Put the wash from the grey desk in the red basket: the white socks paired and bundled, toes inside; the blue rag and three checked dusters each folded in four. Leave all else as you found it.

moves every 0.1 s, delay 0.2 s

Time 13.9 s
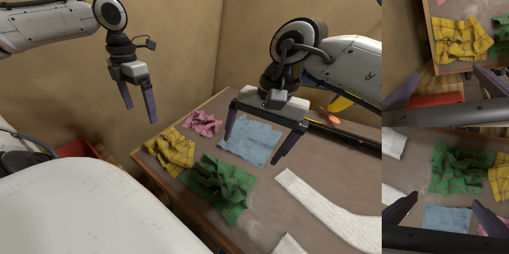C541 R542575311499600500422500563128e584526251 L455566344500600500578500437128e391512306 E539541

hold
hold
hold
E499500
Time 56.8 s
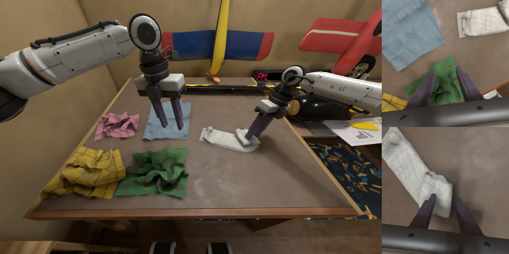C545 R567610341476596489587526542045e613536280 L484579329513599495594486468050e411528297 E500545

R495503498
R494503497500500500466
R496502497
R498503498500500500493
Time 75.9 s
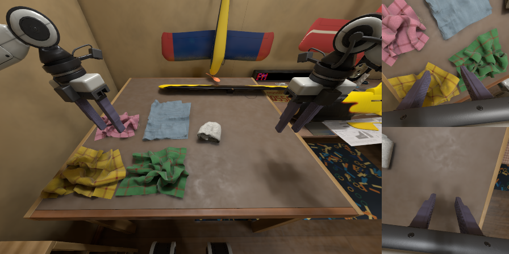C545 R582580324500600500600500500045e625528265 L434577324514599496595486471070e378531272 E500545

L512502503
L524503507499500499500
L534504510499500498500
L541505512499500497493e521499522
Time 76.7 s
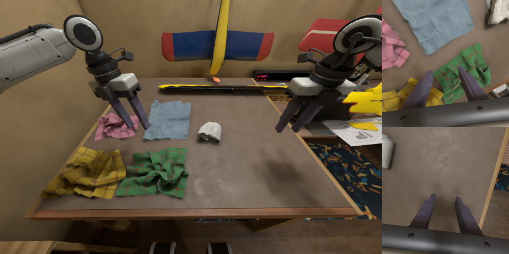C545 R582579324500600500600500500045e625528265 L462581332519598494594481472057e392531286 E500545

L548509514500500497500
L545509513500500497500
L542509512500499497500
L539509512500499497500
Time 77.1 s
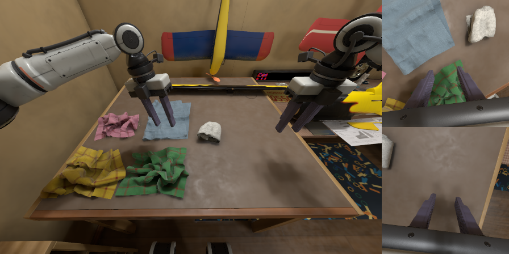C545 R581579324500600500600500500045e625527265 L481584337522597492593477472054e409533296 E500545

L539510513500500497500e531503509
L540512513500500497500e533503508
L539513513500500497500
L536513512500500497500
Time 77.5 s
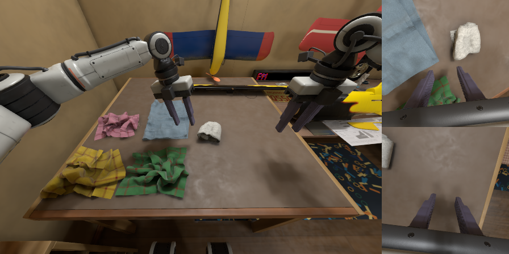C545 R581580324500600500600500500045e625528265 L501590343526596491592472473054e424535301 E500545

L531514511
L526514509501500498497
L518515506
L510515504
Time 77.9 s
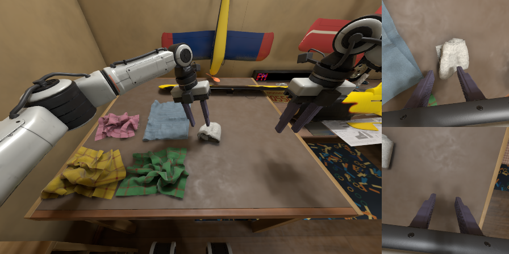C545 R581580324500600500600500500045e625528265 L513596347529595491591470473054e439538302 E500545

L504516502
L501518501
L500519500
L500517500
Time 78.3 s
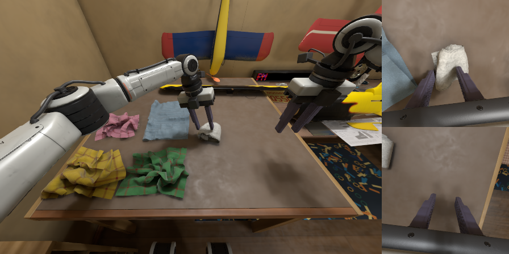C545 R581580324500600500600500500045e625528265 L516603348529595491591469473051e442542302 E500545

L500515500
L500512500500500500488
L501508499
L503504499500500500475
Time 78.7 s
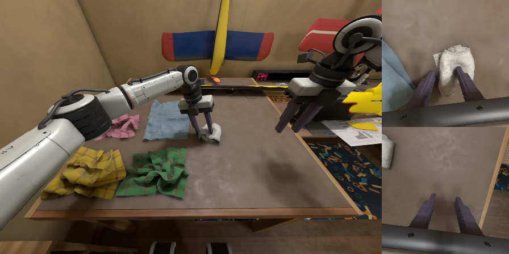C545 R581580324500600500600500500045e625528265 L516610348530595491591469473051e442546302 E500545

L505503498
L504504498500500501490e503498500
L504505499500500501490e504497500
L504505499499500501490
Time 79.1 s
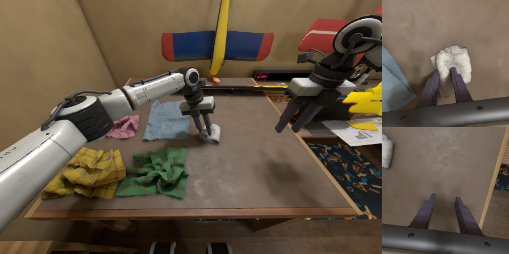C545 R582580324500600500600500500045e625528265 L518609348530595492591469472024e443545302 E500545

L502505499499500501491
L501505498500500501492
L501506499500500501494
L500506499500500501495
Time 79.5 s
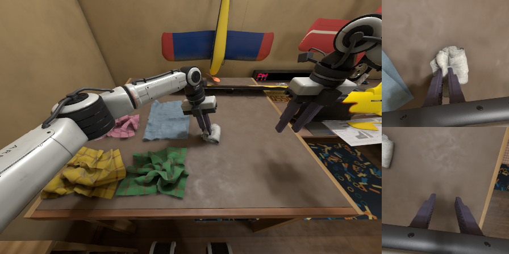C545 R582579324500600500600500500045e625527265 L519609347531595491591468473009e444545302 E500545

L500506499500500501495
L499506500500500501495
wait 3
L499503500499500501510
L498500500499500502525
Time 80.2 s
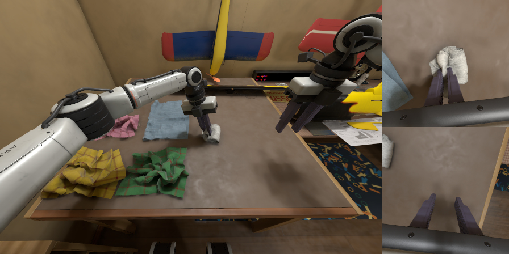C545 R581579324500600500600500500045e625527265 L519609347531595492591468472009e444545302 E500545

L498497500500500502500
L498493500501499502540
L498488500503499503540
L499484500504499504539
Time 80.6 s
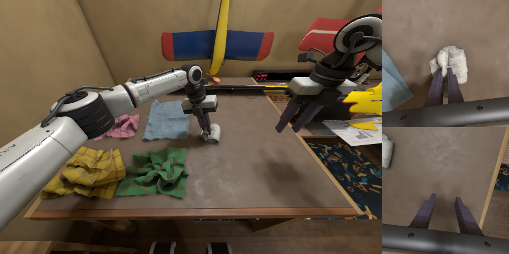C545 R581579324500600500600500500045e625527265 L519607347529595492592470473031e444543302 E500545

L500483500506499506500
L501485500507499507540
L503489500507499507540
L505494499507499507540
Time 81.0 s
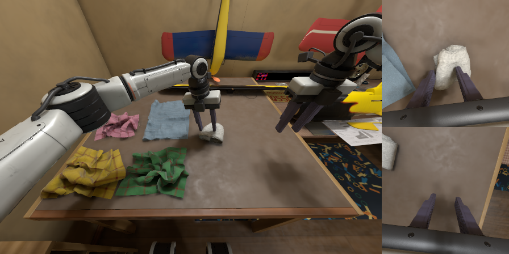C545 R581579324500600500600500500045e625527265 L519599347519598502594482472074e444537302 E500545

L507498499507500507539
L507498499506500507500
L504499500504500504500
hold
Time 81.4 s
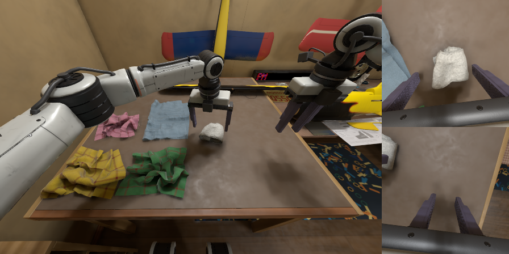C545 R581579324500600500600500500045e625527265 L522598347509599512596495471124e450534302 E500545

L500500500
hold
hold
hold
L504505500499500503500
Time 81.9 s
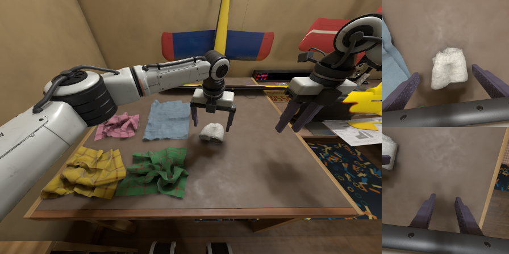C545 R581579324500600500600500500045e625527265 L522598347509599512596495471124e450533301 E500545

L508511501498500506500
L508514501498500505500
L503516500
R499500500 L500518500
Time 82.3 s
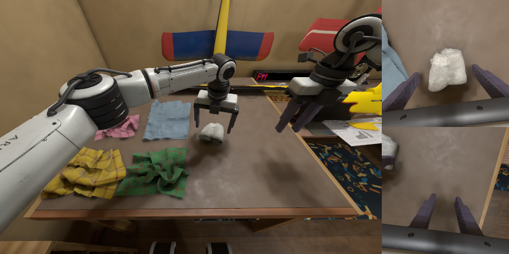C545 R581580324500600500600500500045e624527265 L524602347503599510596500471124e459535300 E500545

L500519501
L501517500
L500513500
L500508500e500500500
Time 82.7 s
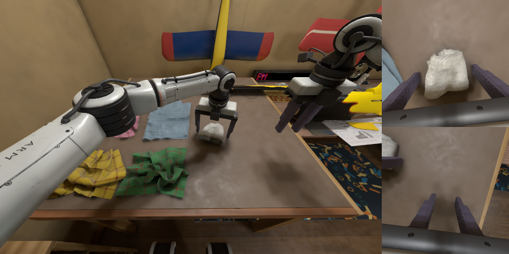C545 R581580324500600500600500500045e625527265 L524610347503599510596500472124e459539300 E500545

hold
hold
L500500500500500500496
hold
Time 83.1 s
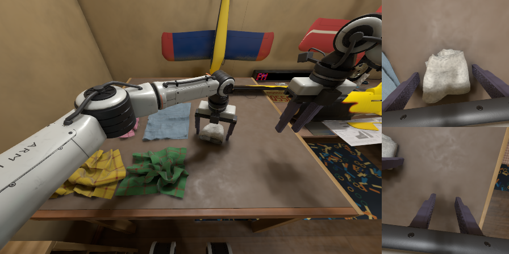C545 R581580324500600500600500500045e625527265 L524612347503599510596500472124e459539300 E500545

hold
hold
L500500500500500500496
hold
L500500500500500500496
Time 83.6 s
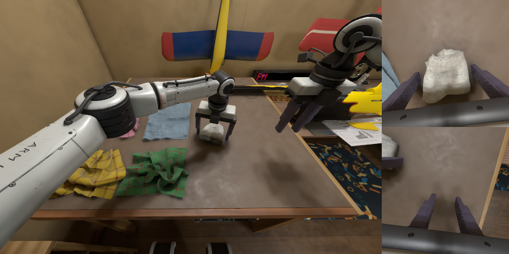C545 R581580324500600500600500500045e625527265 L524612347503599510596500472116e459539300 E500545

hold
L500500500500500500496
hold
L500500500500500500496
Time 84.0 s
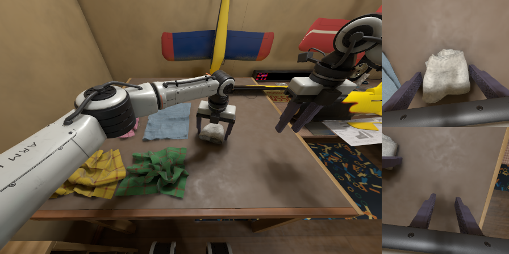C545 R581580324500600500600500500045e625527265 L524612347503599510596500472108e459539300 E500545

hold
L500500500500500500496
hold
L500500500500500500496
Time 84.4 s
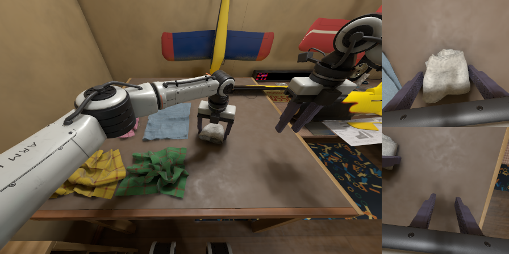C545 R581580324500600500600500500045e625527265 L524612347503599510596500472100e459539300 E500545

hold
L500500500500500500496
hold
L500500500500500500496
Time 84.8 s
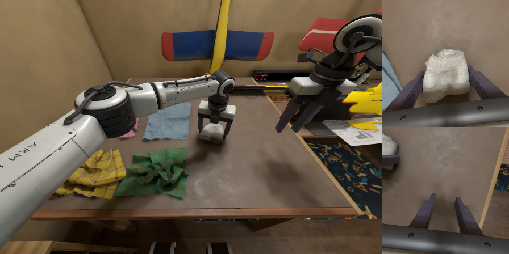C545 R581580324500600500600500500045e625527265 L524612347503599510596500472092e459539300 E500545

hold
L500500500500500500496
hold
L500500500500500500496
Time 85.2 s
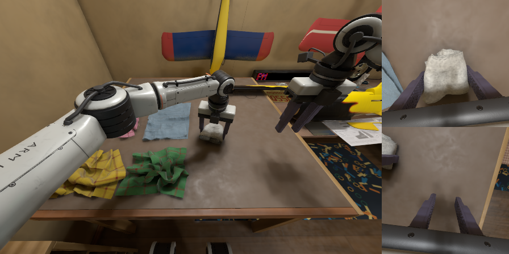C545 R581580324500600500600500500045e625527265 L524612347503599510596500472084e459539300 E500545

hold
hold
hold
L500500500500500500496
hold
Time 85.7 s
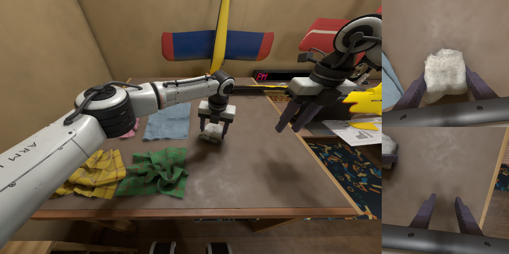C545 R581580324500600500600500500045e625527265 L524612347503599510596500472076e459539300 E500545

L500500500500500500496
hold
L500500500500500500496
hold
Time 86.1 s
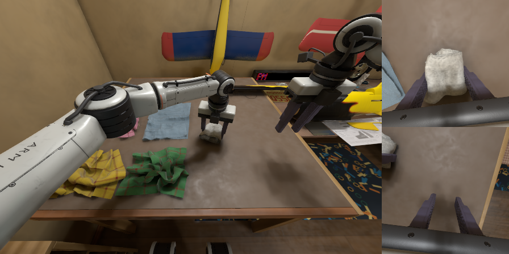C545 R581580324500600500600500500045e625527265 L524612347503599510596500472072e459539300 E500545

L500500500500500500497
hold
L500500500500500500496
hold
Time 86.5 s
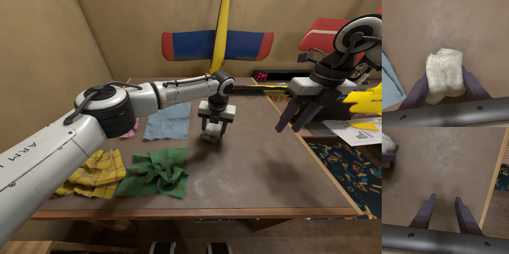C545 R581580324500600500600500500045e625527265 L524612347503599510596500472065e459539300 E500545

L500500500500500500496
hold
L500500500500500500496
hold
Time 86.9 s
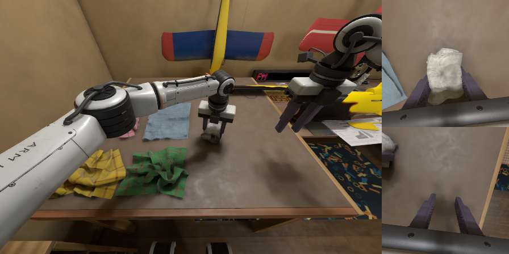C545 R581580324500600500600500500045e625527265 L524612347503599510596500472058e459539300 E500545

L500501500500500500497
hold
L500500500500500500496
hold
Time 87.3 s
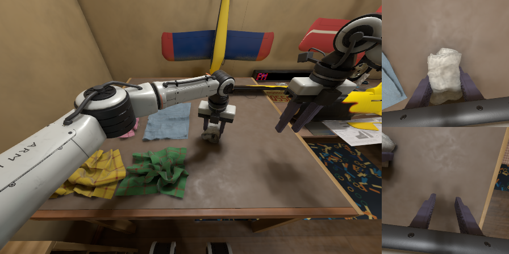C545 R581580324500600500600500500045e625527265 L524612347503599510596500472051e459539300 E500545

L500500500500500500496
hold
L500500500500500500496
hold
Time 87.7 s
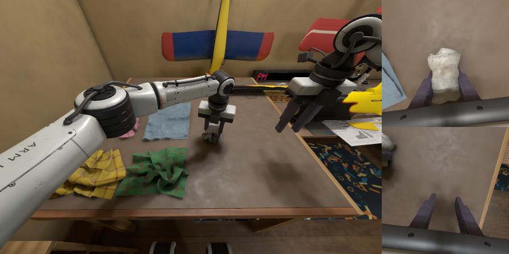C545 R581580324500600500600500500045e625527265 L524612347503599510596500472044e459539300 E500545

L500501500500500500496
hold
L499500500500500500496
hold
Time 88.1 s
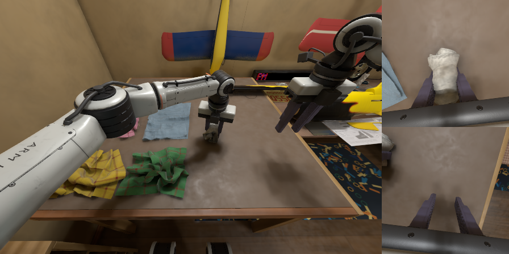C545 R581580324500600500600500500045e625527265 L524612347503599510596500472037e459539300 E500545

L500501500500500500496
hold
L501501500500500500496
hold
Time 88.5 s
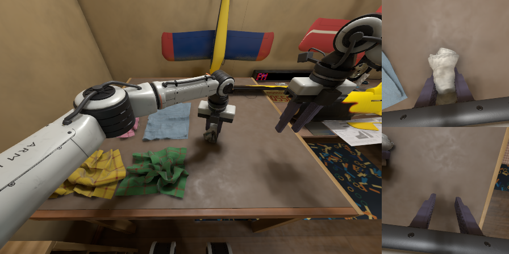C545 R581580324500600500600500500045e625527265 L524612347503599510596500472030e459539300 E500545

L500501500500500500496
hold
L500501500500500500496
hold
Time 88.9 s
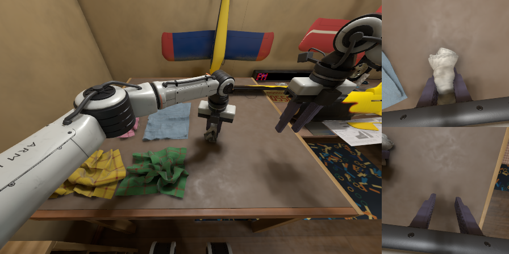C545 R581580324500600500600500500045e625527265 L524611347503599510596500472026e459539300 E500545

hold
hold
L500502499499500500497
hold
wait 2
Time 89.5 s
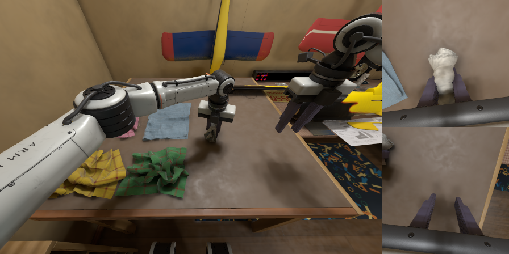C545 R581580324500600500600500500045e625527265 L524611347503599510596500472024e459539300 E500545

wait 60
L499490499500500500496
L498478498
L496469497
L495466496
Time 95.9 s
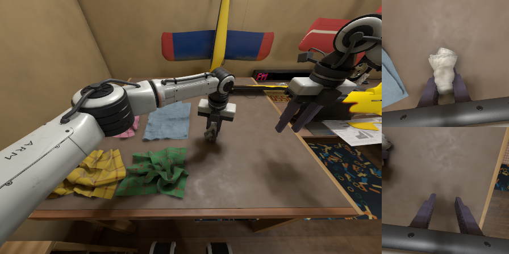C545 R581580324500600500600500500045e625527265 L524605346503599510596500472024e458537300 E500545

L491469495499501501496
L486473493
L479475491498501501506e477484502
L472475489497501501500
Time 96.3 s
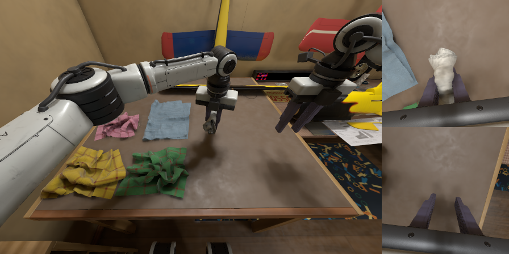C545 R581580324500600500600500500045e625527265 L520593344503600510596500471023e453530301 E500545

L466477488496501501500
L462478487495501501500
L459480485495502501500
L457481485496502502500e462490495
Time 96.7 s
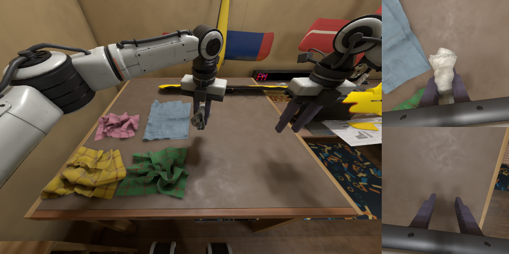C545 R581580324500600500600500500045e625527265 L503581338502600504595500469022e438525301 E500545

L457484485497502502500e462492493
L459488485497502501500e462495491
L459491485498502501500
L459492485499503501500
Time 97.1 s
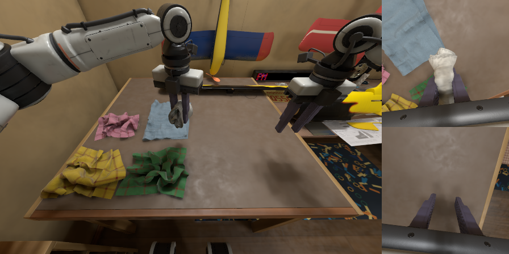C545 R581580324500600500600500500045e625527265 L487575333501600501594500467022e420521298 E500545

L457493485
L455494484499503500500
L454495483499503500500
L455496484499503500500
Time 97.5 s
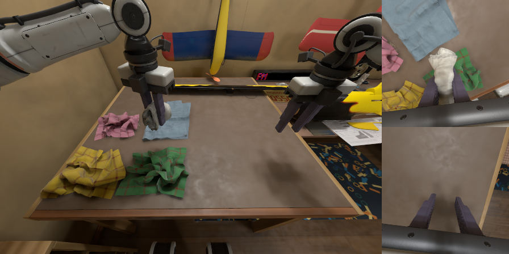C545 R581579324500600500600500500045e625527265 L467572326500600500593500463022e402522292 E500545

L458496485500503501500e467501476
L462496486500502501506e471501476
L468497488499502501500e477501479
L475498491499502500500
